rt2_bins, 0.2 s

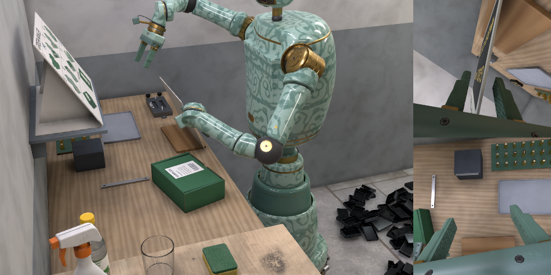R 544 -162 351, 49 11 -86, 22 -98 0, 80. L 404 -21 159, -11 -90 -43, 92 7 -38, 34. Base. Camera 783 1590 917, -24 -86 -46, -96 28 -2

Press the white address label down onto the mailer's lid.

0 128 128 128 128 128 128 69 128 128 128 129 127 128 174 128 128 128
